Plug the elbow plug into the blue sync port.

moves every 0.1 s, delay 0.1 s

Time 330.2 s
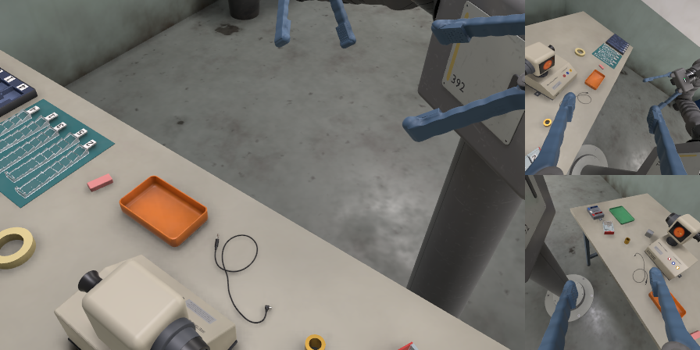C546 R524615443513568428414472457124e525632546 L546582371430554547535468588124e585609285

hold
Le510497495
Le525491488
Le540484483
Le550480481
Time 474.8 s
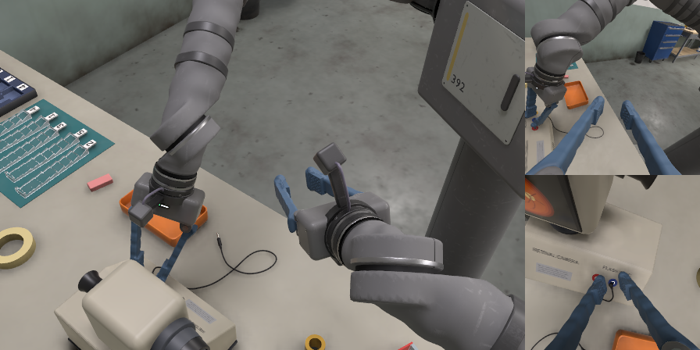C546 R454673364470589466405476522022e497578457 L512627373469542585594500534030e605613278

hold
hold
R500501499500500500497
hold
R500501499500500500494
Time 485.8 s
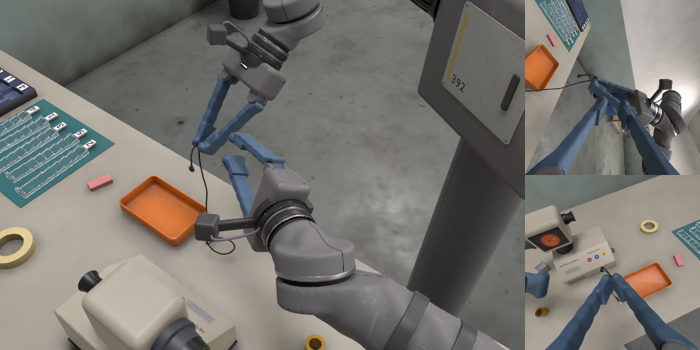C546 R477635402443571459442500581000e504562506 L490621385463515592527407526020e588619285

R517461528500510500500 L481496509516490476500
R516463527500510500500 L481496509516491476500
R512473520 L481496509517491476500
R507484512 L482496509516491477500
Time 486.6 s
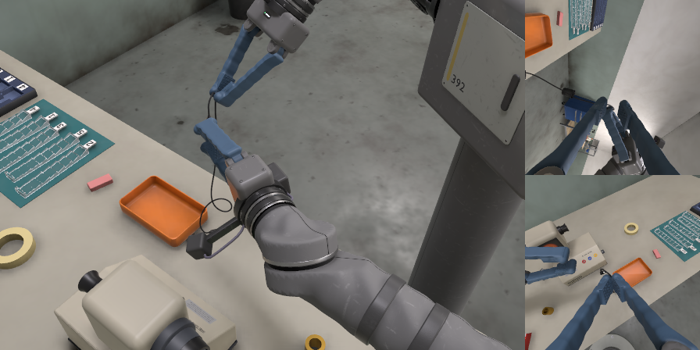C546 R483621412438571466452500588000e513553514 L481619390453507588482402499020e582618287

hold
hold
hold
hold
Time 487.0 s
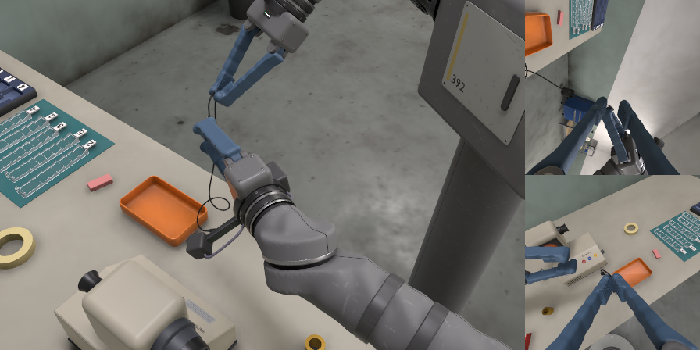C546 R483621412438571466452500588000e513553514 L480619390453507588481402498020e581618287

hold
hold
hold
hold
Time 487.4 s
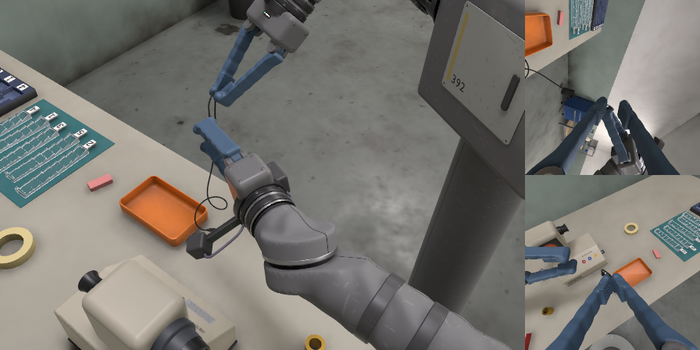C546 R483620412438571466452500588000e513553514 L481619390453507588482402498020e581618287

hold
hold
hold
hold
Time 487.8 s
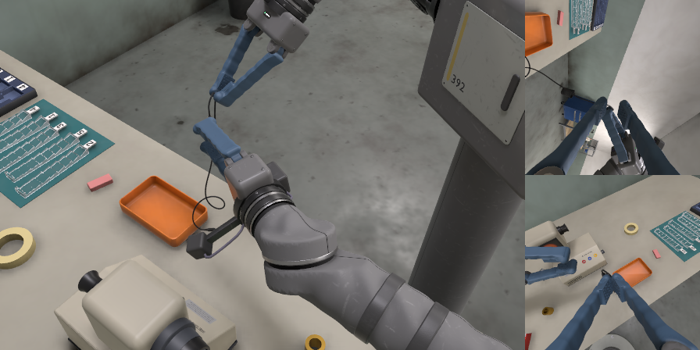C546 R483621412438571466452500588000e513553514 L481619390453507588482402498020e581618287

hold
hold
hold
hold
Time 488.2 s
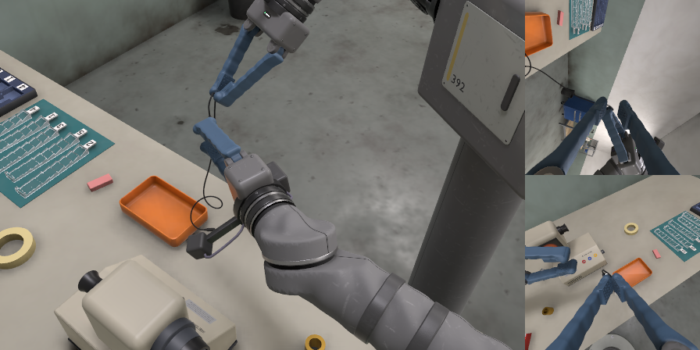C546 R483621412438571466452500588000e513553514 L481619390453507588482402498020e581618287

hold
hold
hold
hold
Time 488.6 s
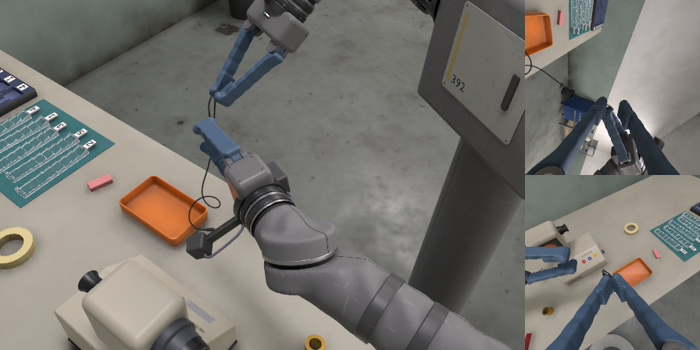C546 R483621412438571466452500588000e513553514 L480619390453507588482402498020e581618287

hold
hold
hold
hold
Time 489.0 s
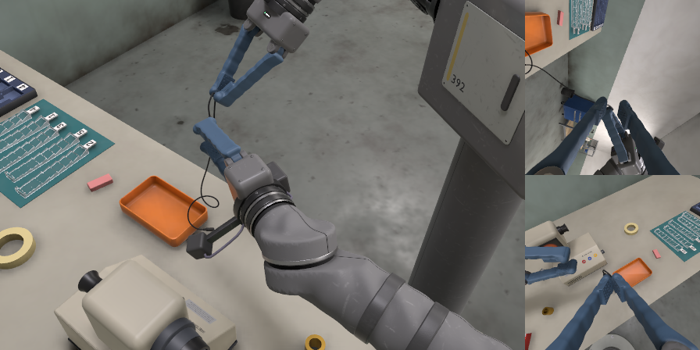C546 R483621412438571466452500588000e513553514 L481619390453507588482402498020e581618287

hold
hold
hold
hold
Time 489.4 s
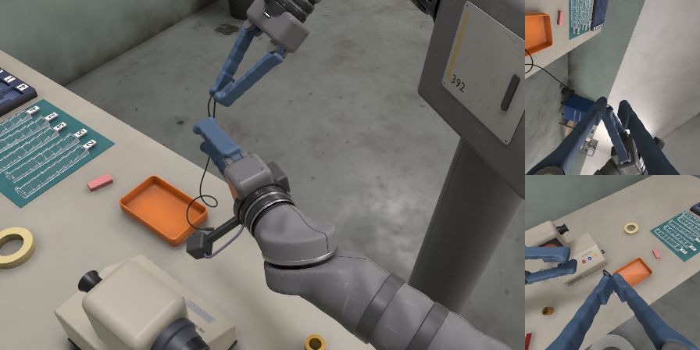C546 R483621412438571466452500588000e513553514 L480619390453507588482402498020e581618287

hold
hold
hold
hold
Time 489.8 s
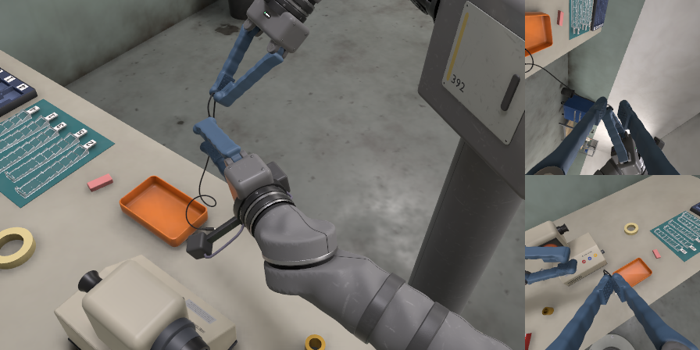C546 R483621412438571466452500588000e513553514 L481619390453507588482402498020e581618287

hold
hold
hold
hold
